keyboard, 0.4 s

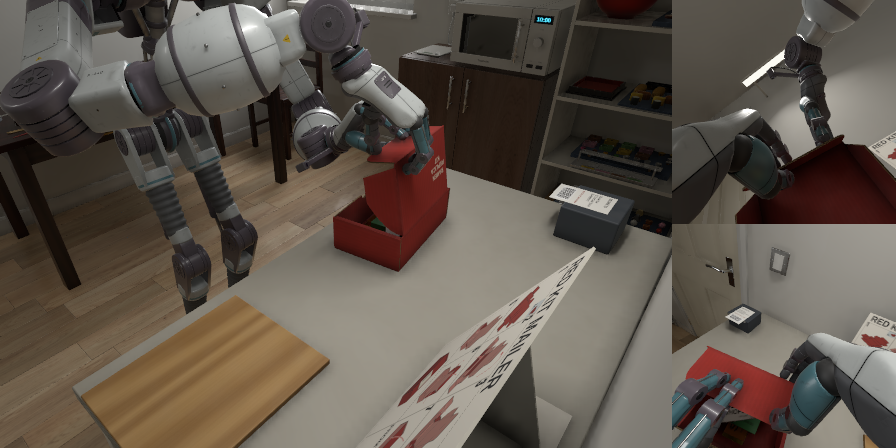R 97 344 758, 3 95 31, 83 15 -53, 51, tips 21 22 153, 30 93 154, 6 94 155. L 118 356 850, 76 14 -63, -11 99 8, 11, tips 22 -43 153, 31 -74 155, 6 -74 154. Base. Camera 565, -1 54 84, 100 2 0

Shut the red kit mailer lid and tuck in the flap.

R> x2 thumb 1 1 1 L> z17 thumb -1 3 0 index -1 0 -1 middle 0 -2 0
